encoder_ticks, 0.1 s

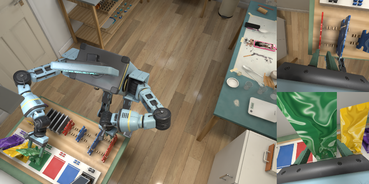R joints 138 34 -117 99 54 -59 84, 674 -190 140, 74 -5 -67, -6 -100 2, 81. L joints 149 50 -107 128 103 -83 64, 410 202 165, 12 1 -99, -18 -98 -3, 24. Torso joints 395. Base. Camera 726 548 1417, -47 -21 -86, -38 92 -1
3621,2436,712,3179,2660,1382,3009,81,3745,2615,831,3502,3225,1109,2779,24,395,0,0,2048

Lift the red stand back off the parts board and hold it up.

3621,2436,712,3181,2659,1381,3009,71,3717,2641,812,3504,3241,1105,2813,24,395,0,0,2048
